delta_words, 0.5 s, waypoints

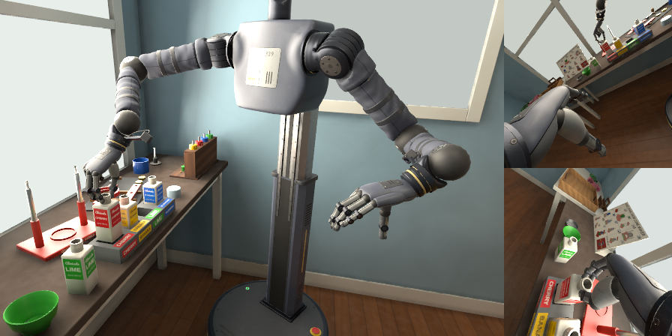R -403 395 836, -1 100 -2, -52 -2 -85, 19, tips 16 30 124, 24 64 125, 6 64 125, -10 43 56, -22 41 51. L 247 347 619, -26 97 -1, 96 26 2, 96, tips 15 12 123, 21 -106 124, 4 -106 125, -13 -107 122, -28 -104 102. Base. Camera 1362, 1 33 94, 100 -4 0

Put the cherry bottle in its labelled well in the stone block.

R down 41 tipaway 0 close 15t501520493i498489497m500491496r500500500l500500500 L right 0 B500500500
